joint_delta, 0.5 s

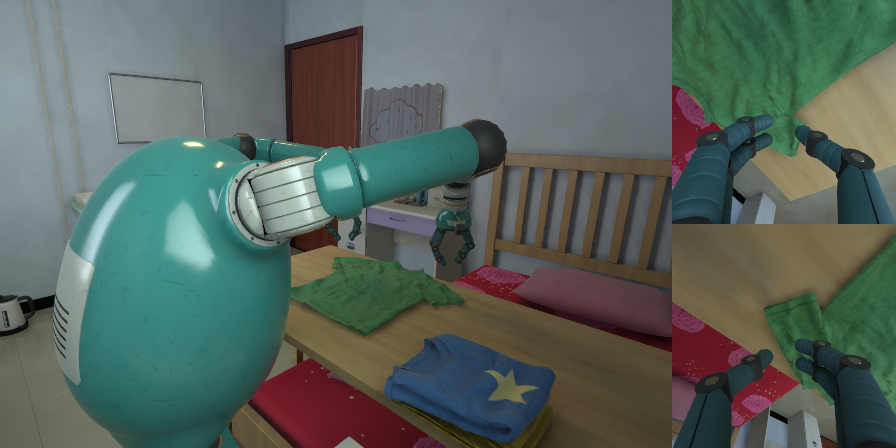R joints 109 51 -101 74 108 -65 -93, 609 -179 941, 14 7 -99, -69 72 -5, 24, tips 0 -21 146, 12 20 147, -12 20 147. L joints 100 57 -82 96 93 -77 21, 528 149 951, 12 -5 -99, -78 62 -12, 24, tips 0 21 145, 12 -20 147, -12 -20 147. Torso joints 464. Base. Camera -276 -666 1273, 66 71 -24, 73 -68 1

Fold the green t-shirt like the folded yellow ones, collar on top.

R497499495490509486555501t500500500i500500500m500500500 L532448490577506473533501t500501500i500500500m500500500 B500500500
